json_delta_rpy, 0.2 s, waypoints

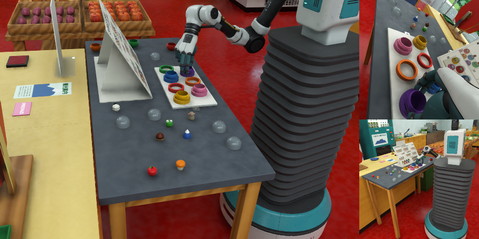R 460 -221 858, 0 0 -100, 75 66 0, 44, tips 14 16 125, 24 74 126, 6 75 125, -10 42 56, -22 41 51. Base. Camera 1105 940 1463, -40 -74 -55, -90 44 5

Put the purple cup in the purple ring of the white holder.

{"arm": {"position": {"x": -0.3, "y": -0.6, "z": -1.5}, "rotation": {"roll": 0.0, "pitch": 0.1, "yaw": 0.0}, "grip": 0.53, "thumb": {"thumb_x": 0.0, "thumb_y": -4.0, "thumb_z": 0.0}, "index": {"index_x": 0.0, "index_y": 5.0, "index_z": 0.0}, "middle": {"middle_x": 0.0, "middle_y": 5.0, "middle_z": 0.0}, "ring": {"ring_x": -0.1, "ring_y": -1.2, "ring_z": -0.1}, "little": {"little_x": 0.4, "little_y": 0.0, "little_z": -0.1}}, "base": {"forward": -0.1, "left": -0.2, "turn_left": 0.0}}
